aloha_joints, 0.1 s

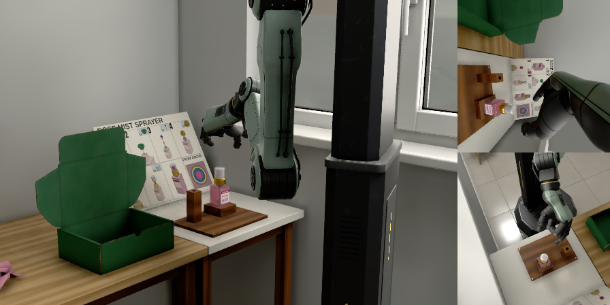R joints 62 -5 127 23 -71 -81, 372 -405 247, 10 -69 -72, 99 12 2, 38, tips 19 16 148, 20 95 150, 8 52 89, -14 48 79. Torso joints 744. Camera -366 1412 669, 36 -91 -22, -93 -37 1
[1.077, -0.080, 2.223, 0.402, -1.245, -1.407, 0.33, 0.019, 0.016, 0.148, 0.020, 0.095, 0.150, 0.008, 0.052, 0.089, -0.014, 0.048, 0.079, 0.744]

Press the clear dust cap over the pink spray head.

[1.081, -0.079, 2.270, 0.396, -1.294, -1.388, 0.33, 0.019, 0.017, 0.148, 0.020, 0.096, 0.150, 0.008, 0.052, 0.089, -0.014, 0.048, 0.079, 0.744]
